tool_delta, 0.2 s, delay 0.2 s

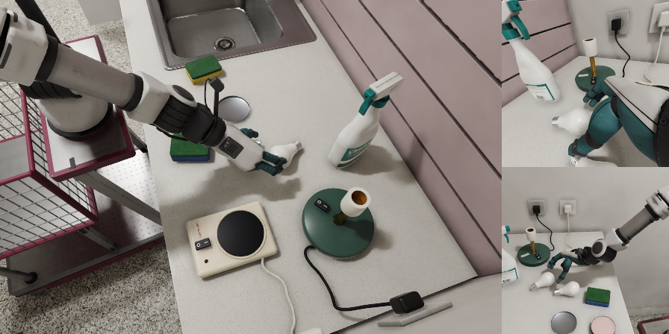R 53 583 364, 52 73 44, 61 4 -79, 80, tips 15 -1 125, 24 94 126, 6 95 126, -10 40 66. Camera 657, 2 88 48, 100 -3 0

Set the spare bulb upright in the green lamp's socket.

R475442468487474521499t500500500i500500500m500500500
